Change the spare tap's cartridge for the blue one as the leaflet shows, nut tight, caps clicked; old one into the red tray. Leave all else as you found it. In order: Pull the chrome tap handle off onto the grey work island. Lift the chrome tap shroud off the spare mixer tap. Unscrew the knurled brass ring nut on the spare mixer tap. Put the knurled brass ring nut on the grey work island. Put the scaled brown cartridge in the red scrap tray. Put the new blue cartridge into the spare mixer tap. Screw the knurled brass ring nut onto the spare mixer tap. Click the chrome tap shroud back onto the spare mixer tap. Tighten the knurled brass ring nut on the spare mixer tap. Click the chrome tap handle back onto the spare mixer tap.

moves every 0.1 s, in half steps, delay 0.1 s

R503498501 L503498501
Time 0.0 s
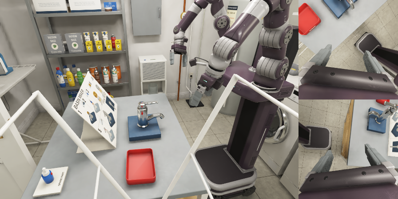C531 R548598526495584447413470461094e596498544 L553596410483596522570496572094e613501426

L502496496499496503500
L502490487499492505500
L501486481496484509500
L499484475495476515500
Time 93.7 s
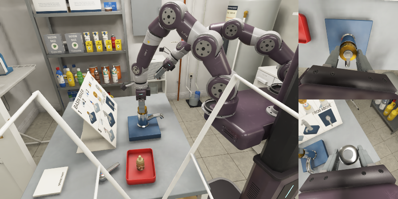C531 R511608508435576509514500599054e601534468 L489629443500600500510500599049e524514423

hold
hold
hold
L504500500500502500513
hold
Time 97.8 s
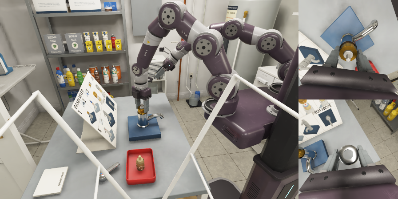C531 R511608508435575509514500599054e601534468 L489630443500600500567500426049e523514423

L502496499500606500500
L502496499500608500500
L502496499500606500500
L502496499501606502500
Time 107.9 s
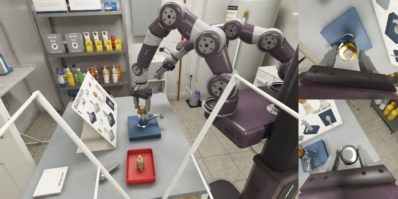C531 R511608508435576509514500599054e601534468 L489630443500600500412500547062e524514423

L502498499500394500500
L502498499500392500500
L502498499502392499500
L503498498502392499500
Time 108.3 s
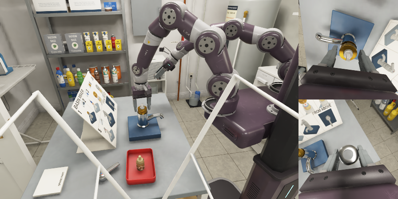C531 R511608508435576509514500599054e601534468 L489630443500600500406500467062e524514423

L503496498500394500500
L502496499500392500500
L503498501500392500500
L503498501502392499500
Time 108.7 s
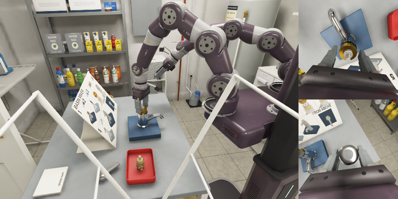C531 R511608508435576509514500599054e601534468 L489630443500600500460500408062e524514423

L502498499502392499500
L503498498500394500500
L503498498500392500500
L502496499501394502500
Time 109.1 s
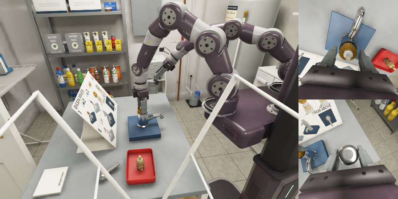C531 R511608508435576509514500599054e601534468 L489630443500600500540500408062e524515423

L502496499501392502500
L503498498502390499500
L502498499502390499500
L502498499500418500500
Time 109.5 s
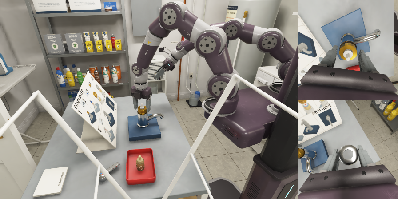C531 R511608508435575509514500599054e601534468 L489630443500600500595500468062e524515423

L504498500500462500500
L504498500
hold
L502498499500500500460
L502498499500500500460
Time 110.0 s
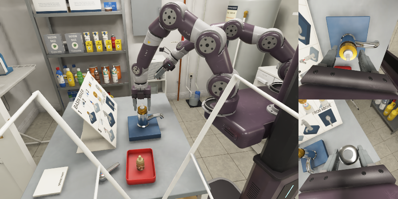C531 R511608508435575509514500599054e601534468 L489630443501600500600499495062e524515423

L502498499501500502460
hold
hold
L502496499500500500490
L502496499498526501490
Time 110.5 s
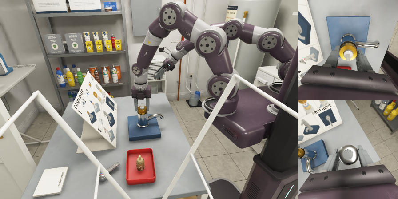C531 R511608508435576509514500599054e601534468 L489630443500600501600500495049e524515423

L502496499498570501490
L502496499500598500500
L502496499500604500500
L502496499500608500500
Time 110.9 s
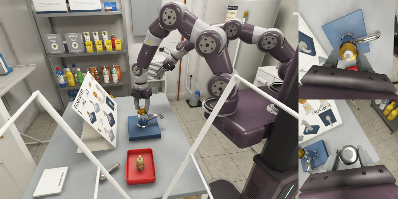C531 R511608508435576509514500599054e601534468 L489630443500600500588500452049e524515423

L502496499500608500500
L502496499498608501500
L502496499498608501500
L502496499498608501500
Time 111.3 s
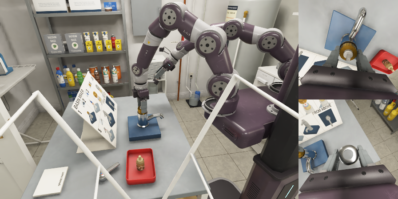C531 R511608508435576509514500599054e601534468 L489630443500600500525500403049e524515423

L502496499498608501500
L502496499498608501500
L502496499498608501500
L502496499499608503500
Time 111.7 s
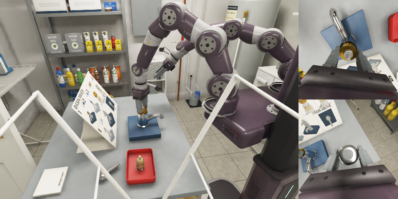C531 R511608508435576509514500599054e601534468 L489630443501600500446501416049e524515423

L502496499499608503500
L502496499499608503500
L502496499499606503500
L502496499499606503500
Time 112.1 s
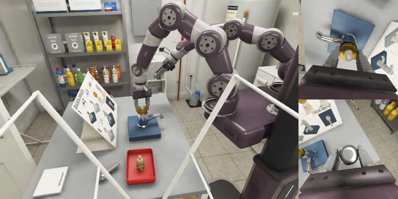C531 R511608508435576509514500599054e601534468 L489630443501600500401501484049e524515423

L502496499499608503500
L502496499499608503500
L502494499501608502500
L502494499501608502500
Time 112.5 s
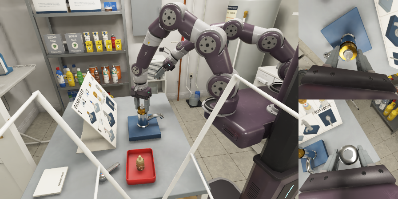C531 R511608508435576509514500599054e601534468 L489630443501600499420501560049e524515423

L502494499501608502500
L502494499501584502500
L502496499501540502500
hold
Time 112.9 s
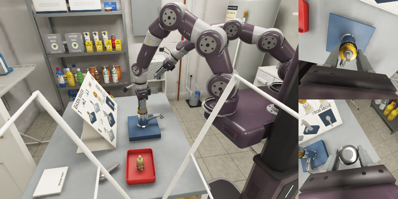C531 R511608508435576509514500599054e601534468 L489630443500600500482500598050e524515423

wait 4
L504498500
hold
hold
L504498500500518500500
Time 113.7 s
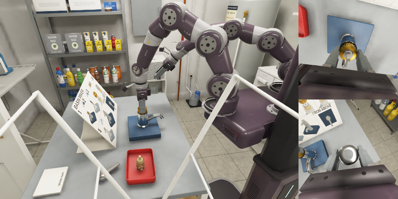C531 R511608508435576509514500599054e601534468 L489630443500600500487500599049e524515423

L504498500500532500500
L503498498500524500500
hold
hold
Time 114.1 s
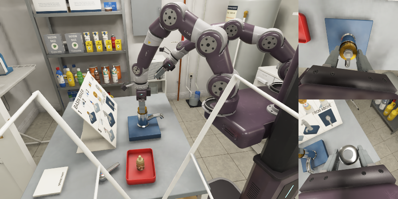C531 R511608508435575509514500599054e601534468 L489630443500600500501500600049e524515423

L502498499500504500521
hold
hold
hold
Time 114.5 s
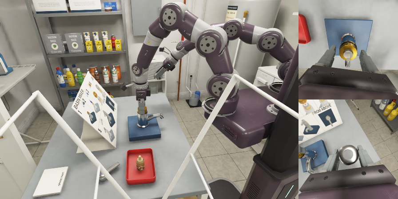C531 R511608508435576509514500599054e601534468 L489630443500600500502500600070e524515423

hold
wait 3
R502498496 L503494498
R499496487 L503484498
R493496472500498500500 L502468496501498502500
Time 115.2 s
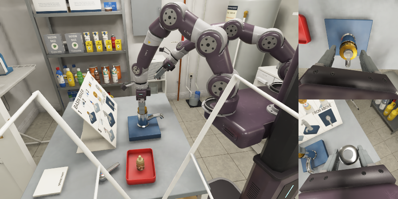C531 R511608508435576509514500599054e601534468 L489629443500600500502500600070e525515423

R483496447500494500500 L497446488498496504500
R475494425500490500500 L491430477497494506500
R470494409500486500500 L480434454496490509500
R467496399500482500500 L469450430494488510494
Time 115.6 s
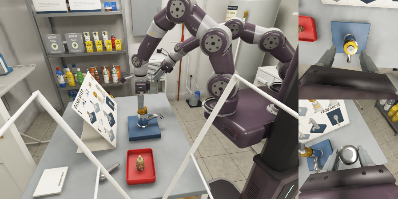C531 R506608495435576506509500600054e599533463 L487617440496600499499501600070e530509419

R466498397500478500500 L460476415492484514500
R467498399500476500500 L455500406490482515500
R466500397498476501500 L454516404491482517500
R466502397498476501500 L456528405491480521500
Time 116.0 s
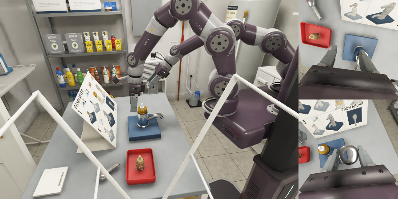C531 R498608472435576495493500600054e595533454 L478614421487599493486505599064e531506411

R467502399499478503500 L458536409491480521500
R469506402499482503500 L458538411491480521500
R470512413500486500500 L458542411492480523500
R475520425500488500500 L459546413493482525500
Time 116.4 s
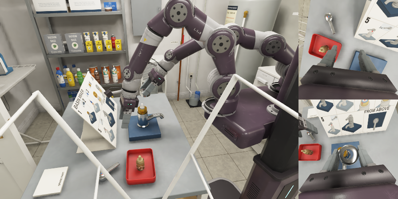C531 R490610451436576486478500598054e590537446 L468623402474595485471507595064e525510405

R486528452 L460548415495482524500
R495534480 L460548415494482522500
R502532496 L462548418496486521500
R503526501 L464550422497488518500
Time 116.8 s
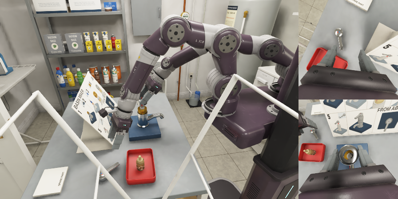C531 R486616442437576483474500597054e586543442 L458634383462590478458504590064e521523397

R503516501 L468550426497488515500
L471546434498492513500
L478534450499496510500
L489520469
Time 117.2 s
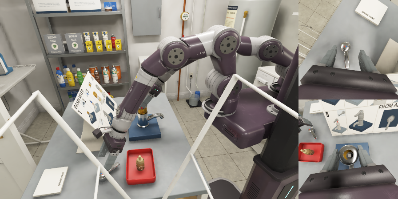C531 R486619442437576483474500597054e585546442 L451645369456586475451500587064e520539390

L496508486498498504500
L500500496
L502498499
hold
